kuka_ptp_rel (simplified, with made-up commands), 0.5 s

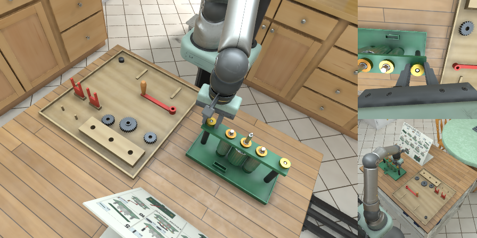R joints -34 26 -9 101 5 53 15, 492 240 141, 0 1 -100, 14 -99 -1, 29. Torso joints 536. Base. Camera 924 331 718, -54 -25 -81, -54 84 10

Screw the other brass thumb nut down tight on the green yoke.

PTP_REL {A1 -2.61, A2 0.30, A3 -3.38, A4 -0.12, A5 1.78, A6 0.27, A7 14.42}
GRIP(0.0)
